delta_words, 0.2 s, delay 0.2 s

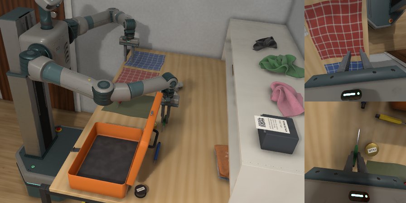R 135 1035 1307, 0 100 0, -98 0 18, 14. L -102 971 1885, 0 100 -1, -98 0 18, 36. Base. Camera 1068, 4 57 82, 100 -6 0

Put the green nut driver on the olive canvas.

R left 41 up 33 away 40 tipaway 0 close 14 L right 0 B500500500
